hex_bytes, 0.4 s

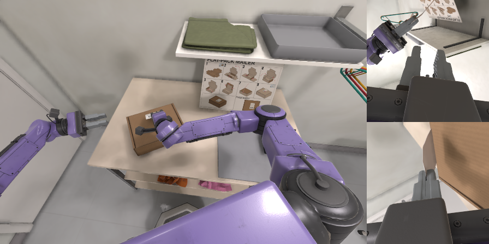R -130 510 401, -42 50 76, 18 86 -47, 0. L -340 486 369, 93 12 36, -32 -26 91, 22. Base. Head -20 54. Camera 1470, 0 81 59, 100 0 0

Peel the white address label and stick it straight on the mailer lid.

8008008008087FC7FFFFF800800800800800800C37800800800800800
